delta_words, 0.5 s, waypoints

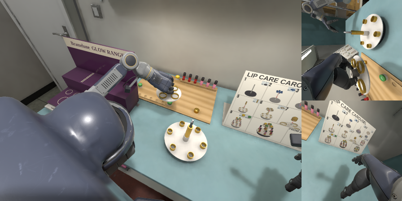R 420 411 111, 0 100 0, 77 0 63, 96, tips 15 -12 123, 21 106 124, 4 106 125, -13 107 122, -28 104 102. L 89 416 479, 50 71 50, -70 0 71, 13, tips 15 -27 124, 15 -64 125, 7 -45 63, -10 -42 56, -22 -42 51. Base. Head 51 46. Camera 606, 0 72 70, 100 0 0

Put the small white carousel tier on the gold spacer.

R right 0 tipaway 0 L right 28 up 33 near 93 tipnear 1 cw 32 close 13t502484495i502516495m500501501r500500501l500500500 B500500500
